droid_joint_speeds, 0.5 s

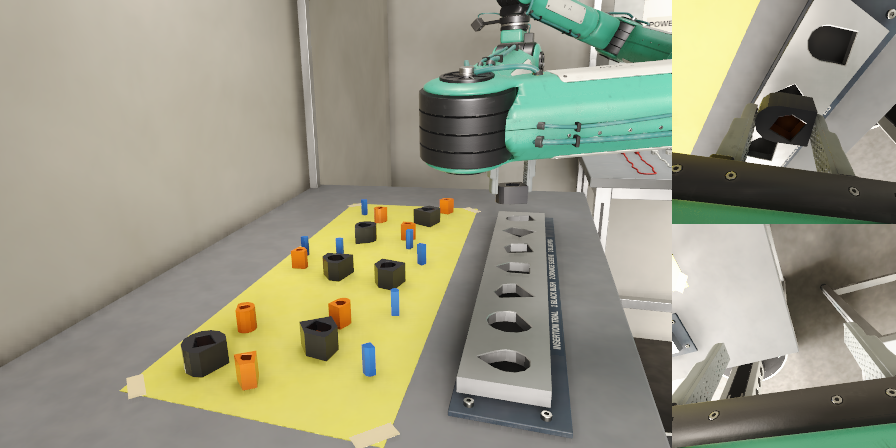R joints 116 65 -89 112 -70 108 -129, 480 -346 266, 0 0 -100, 0 -100 0, 110. L joints 87 30 -80 124 93 -99 30, 423 68 105, 0 1 -100, -90 -43 0, 50. Torso joints 565. Base. Camera 309 1012 326, 43 -86 -29, -90 -43 -5

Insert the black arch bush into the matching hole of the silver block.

[0.00, 0.00, 0.00, 0.00, 0.00, 0.00, 0.01, 0.00, -0.10, -0.37, -0.13, -0.19, -0.18, 0.07, 0.16, 0.64, 0.000, 0.000, 0.000, 0.000]
